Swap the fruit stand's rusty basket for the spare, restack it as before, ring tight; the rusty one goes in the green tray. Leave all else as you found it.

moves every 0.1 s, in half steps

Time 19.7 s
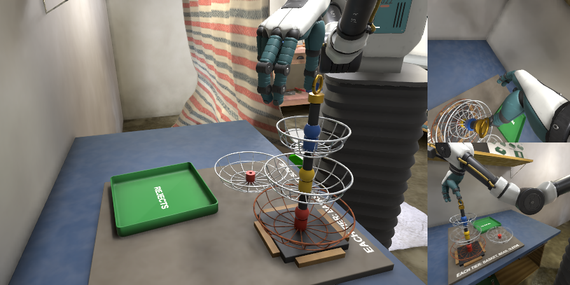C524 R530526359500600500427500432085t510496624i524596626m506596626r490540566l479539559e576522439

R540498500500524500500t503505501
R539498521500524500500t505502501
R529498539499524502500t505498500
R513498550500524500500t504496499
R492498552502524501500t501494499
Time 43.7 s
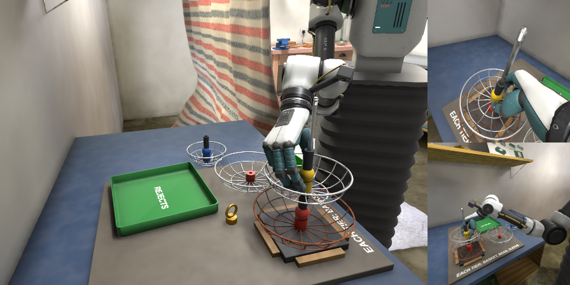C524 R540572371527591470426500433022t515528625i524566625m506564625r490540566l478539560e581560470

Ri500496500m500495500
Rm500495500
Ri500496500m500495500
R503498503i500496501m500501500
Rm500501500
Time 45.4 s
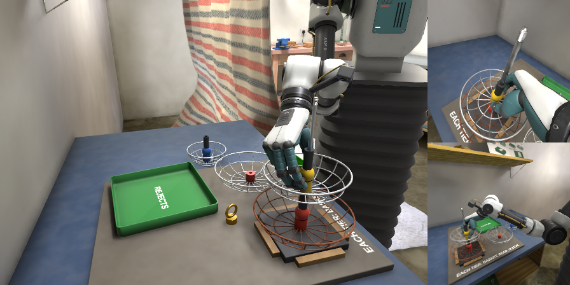C524 R540572370527591470426499433017t515528624i524561625m506559626r490541558l479540553e581560470

R505494504502500501500t500516495i499493498m500491496
R506478502503500503500r500501499
R506456502505500504500t499512497i499494498m499493497r500501499l500501499
R506428502t500513497i499493498m499492497
R505410504r499501499
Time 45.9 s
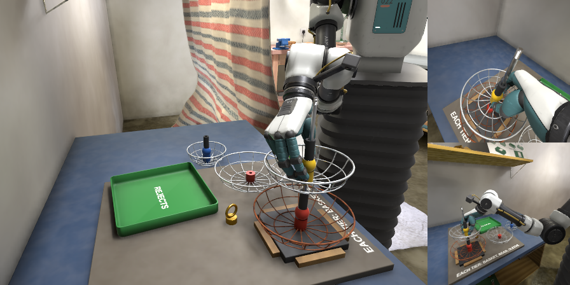C524 R541565371525593472426500433016t514528624i524561625m506559626r490542556l478541551e581558466

R505398504t502515496i498492498m500491496r499501499
R505394504t502516495i498492497m500490495
R504390501r500501500
R505390504t503515496
R505394504
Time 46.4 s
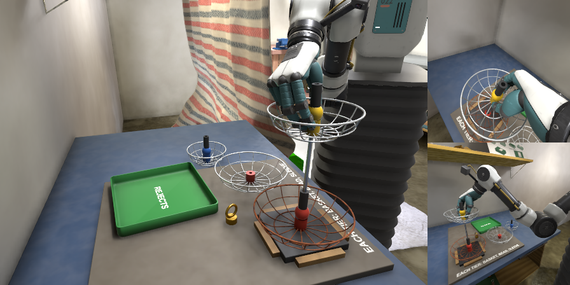C524 R541540371525593472426500433016t513529624i524561625m506559626r490543556l478541551e578548455

R505402504
R505420504
R500442506
R486466517500502500500
R465486529500504500500
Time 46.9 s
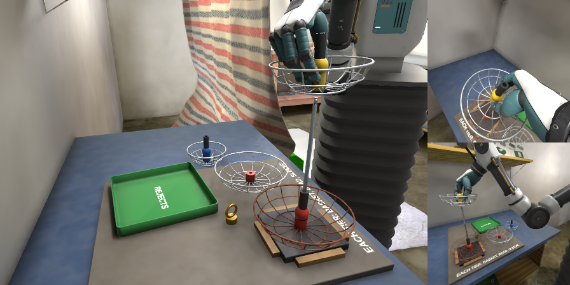C524 R540523372525593472426500433016t514529624i524561625m506559625r490543556l478541551e575538448

R441502546500510500500
R422516561500518500500
R413522568500526500500
R412524570500532500500
R412526570499534502500
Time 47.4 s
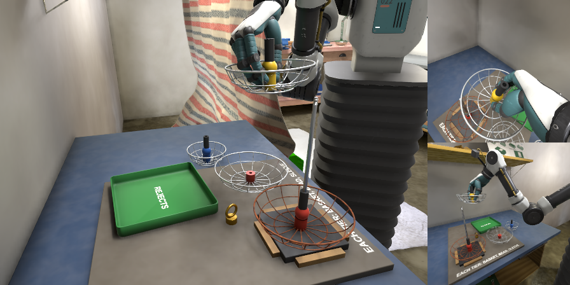C524 R521527385521593468416500446016t514529624i524561625m506559625r490543556l478541551e559544459

R412528570499530502500
R410530572502528501500
R410532572500526500500
R410534572500526500500
R411534572500526500500
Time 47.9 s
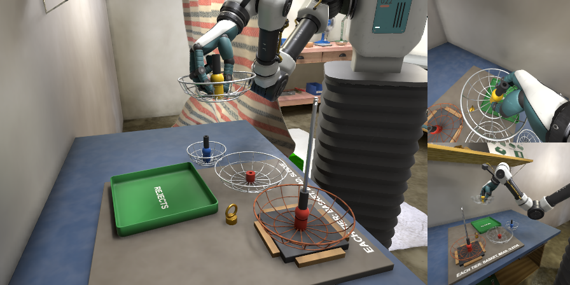C524 R498535402512593464405500468016t514529624i524561625m506559625r490543556l478541551e539548482

R411536572500528500500
R413540573499528502500
R415544574499530502500
R415548574499530502500
R418552572499528502500
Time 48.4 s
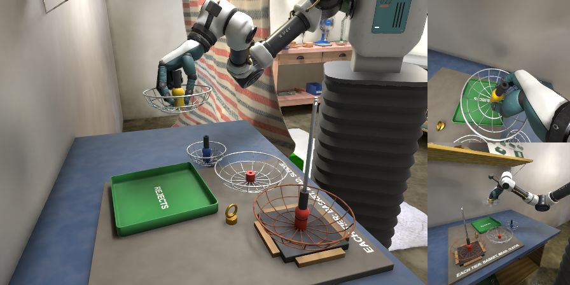C524 R475546418503593463400500491016t514529624i524561625m506559625r490543556l478541551e525542507

R420556571499526502500
R425560570500524500500
R429566570500524500500
R434572567499522502500
R439580564499524502500
